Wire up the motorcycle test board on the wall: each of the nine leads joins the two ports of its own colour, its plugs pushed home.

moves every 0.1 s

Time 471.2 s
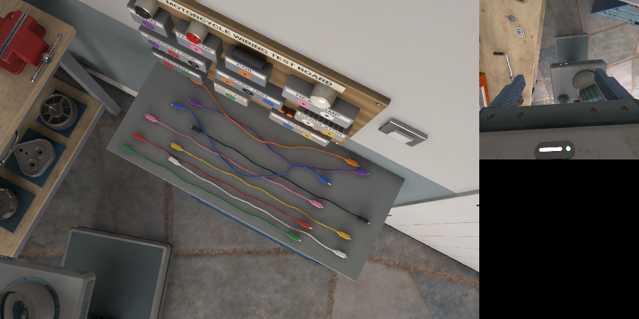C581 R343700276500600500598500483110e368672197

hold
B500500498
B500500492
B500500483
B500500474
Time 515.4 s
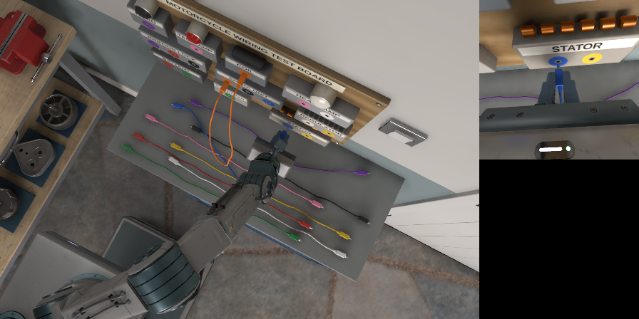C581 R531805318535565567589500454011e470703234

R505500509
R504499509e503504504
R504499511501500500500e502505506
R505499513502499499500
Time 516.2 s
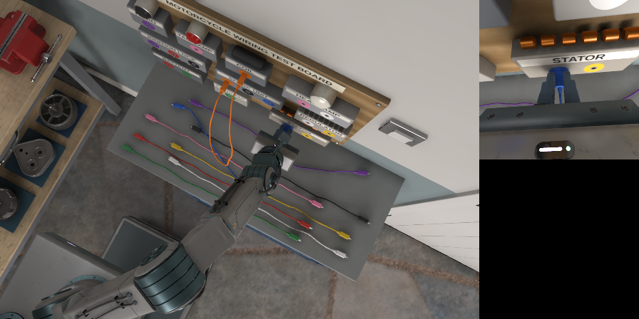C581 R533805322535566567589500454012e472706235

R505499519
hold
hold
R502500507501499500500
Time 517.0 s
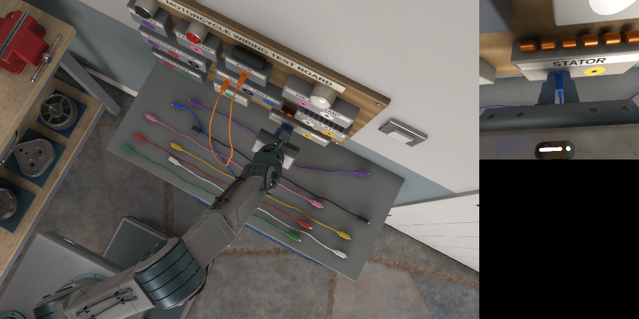C581 R533805323535565567589500454011e472705235

hold
R499501499499500500500
R500501499
hold
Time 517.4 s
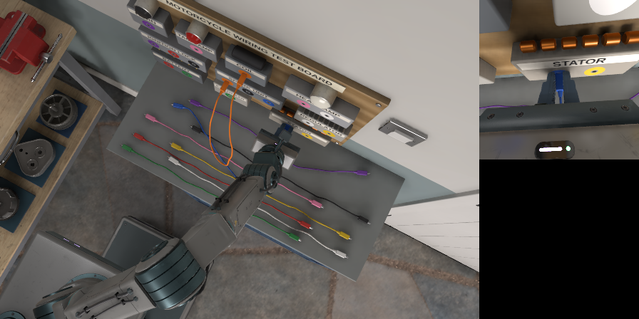C581 R533805323535565567589500454011e472706235

hold
R499501499500500501512
hold
R500501498
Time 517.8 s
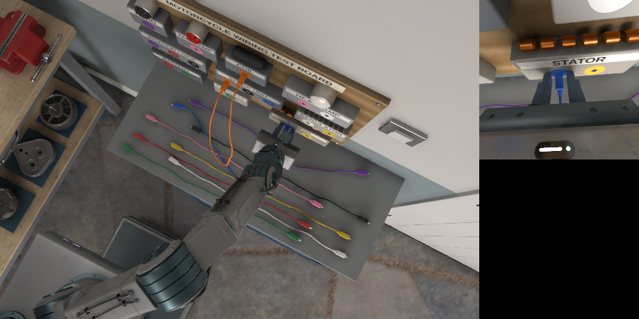C581 R533805322535566567589501454023e473706234

hold
R499499499
R496496495
R492493488
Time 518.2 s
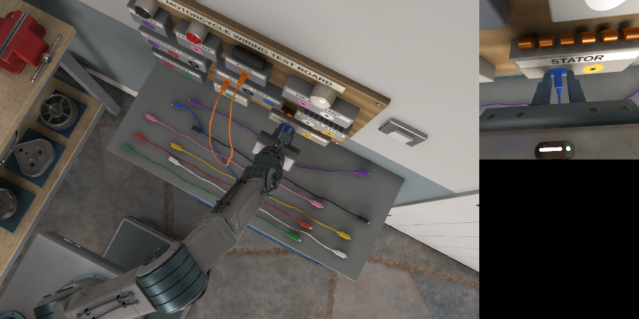C581 R533805321534566567589501454023e472705233

R486492476500499500500
R480492464500496500500
R476494456500491500500
R474497452500486500500e495485461
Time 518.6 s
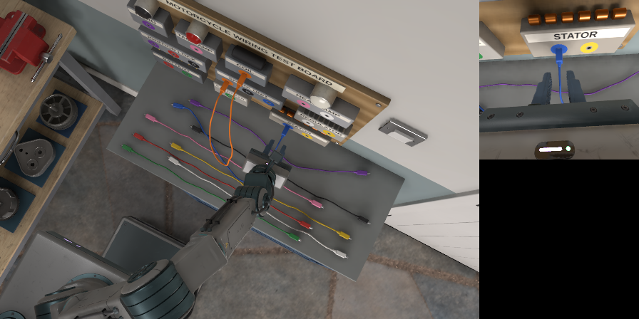C581 R526801308531566569591500459023e468698224

R473499451500483500500
R470500452500482501500
R466501454500481501500
R462502459500481501504
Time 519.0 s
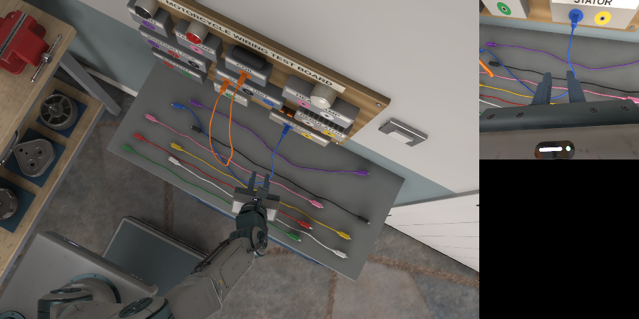C581 R514801288513566574599500483023e465692211

R455506475499481501500
R448509493499480500500
R447512511500480500500e502502504
R449512523500480501500e507506509
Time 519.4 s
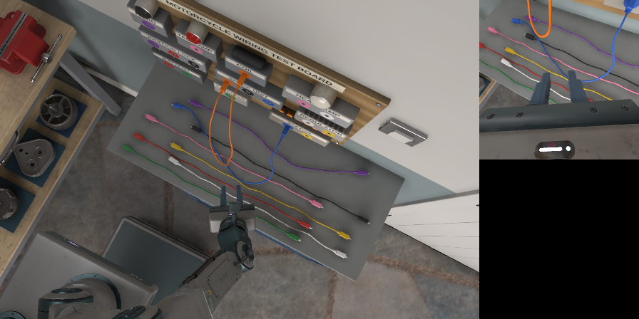C581 R494805283493566575599500510027e463691210

R451513529500480501500
R452513530500481500500
R452513529500481500500
R453512529499481500500
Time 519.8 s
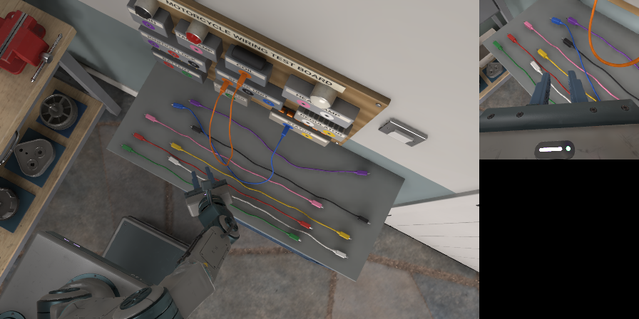C581 R473810295472566569593500537027e466695217

R453512529499482500500
R454512530500482500500e507514528
R456513531500482500500e507516531
R462512535500482500500e504517537
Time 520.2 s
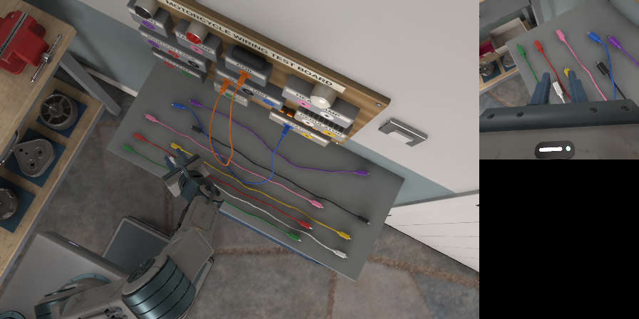C581 R456815306457567561581500558027e469700230

R472512541500482500500
R485511547500482500500
R500509549500482500500
R512506548500483500500
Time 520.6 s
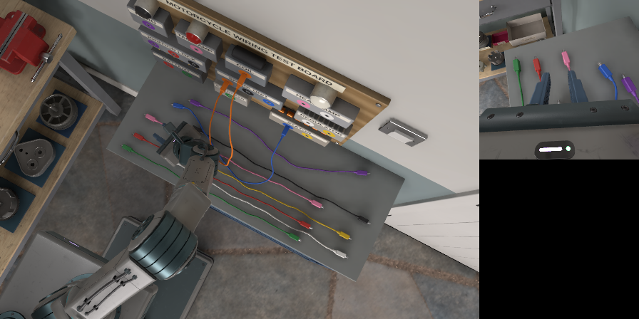C581 R446820326441567545561500579027e468710249

R519504545500487500500
R521504541500491499500e500531530
R517503531e502525520
R511501520500499500500
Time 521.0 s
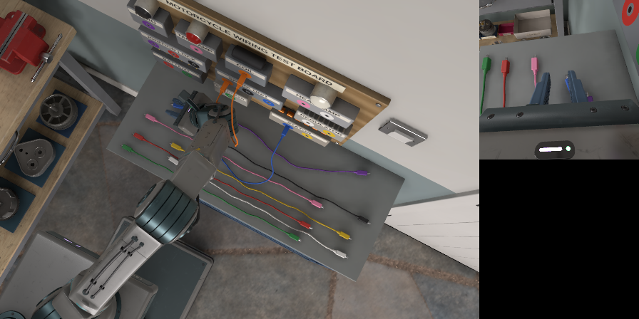C581 R454822343435567536548501587027e467722263

R506499510
hold
hold
hold
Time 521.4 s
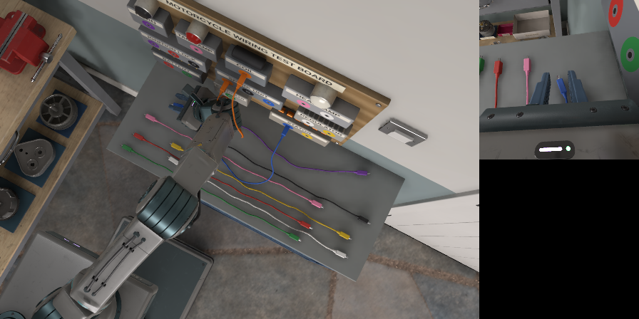C581 R455821345435567536549501587027e467724264

hold
hold
hold
hold
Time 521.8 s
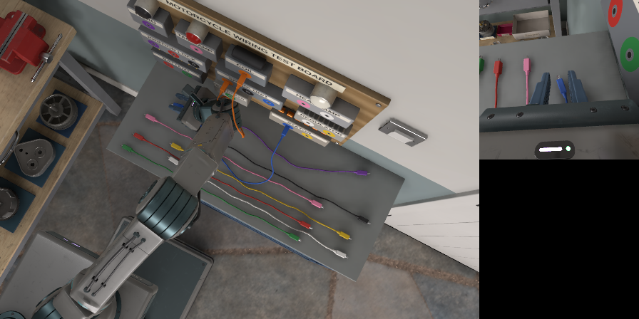C581 R455821346435567536549501587027e467724264

hold
R500506500
R500512501500499500500
R500518501
